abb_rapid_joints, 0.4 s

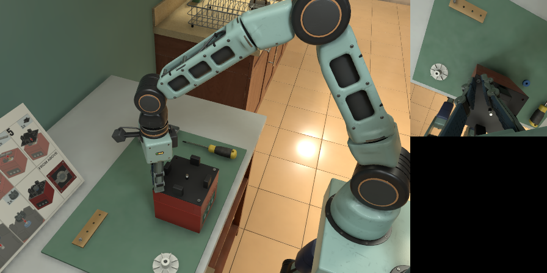R joints 10 31 22 101 -14 51 158, 522 65 163, 0 1 -100, 65 -76 0, 16. Torso joints 431. Base. Camera 223 575 855, 24 -70 -67, -93 -36 5
MoveAbsJ [9.6,30.9,22.2,100.9,-14.2,50.6,158.5], vmax, fine, tool0;
g_MoveTo 15.7;
Set_torso [430.6];
Set_base [0.0,0.0,0.0];

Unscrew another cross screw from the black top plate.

MoveAbsJ [9.5,31.0,22.2,101.0,-14.2,50.6,158.6], vmax, fine, tool0;
g_MoveTo 0.0;
